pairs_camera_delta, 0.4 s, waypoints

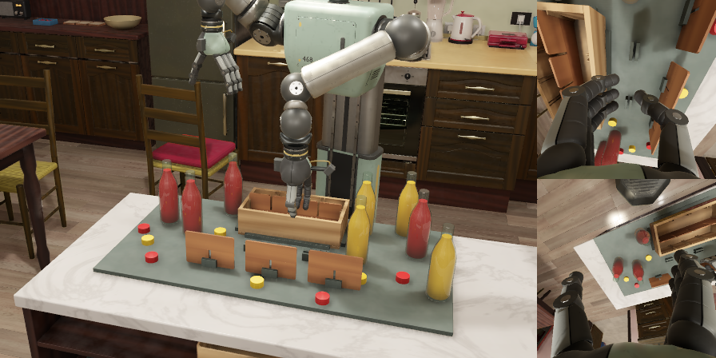R -156 -270 1652, -1 91 41, 85 22 -48, 126, tips 0 -75 145, 23 74 147, 0 74 147, -23 74 147. L 68 71 1483, 1 87 49, -27 48 -84, 22, tips 0 21 145, 23 -19 146, 0 -19 146, -23 -19 147. Base. Camera 824, 1 -91 -41

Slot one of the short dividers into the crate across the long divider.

R: position x=+0 y=+0 z=+0 | L: position x=-27 y=+65 z=-78 rotation rx=-1.3 ry=+0.1 rz=+0.2 grip=-1 thumb thumb_x=+0 thumb_y=+0 thumb_z=+0 index index_x=+0 index_y=+0 index_z=+0 middle middle_x=+0 middle_y=+0 middle_z=+0 ring ring_x=+0 ring_y=+0 ring_z=+0 | base forward=+0 left=+0 turn_left=+0.0
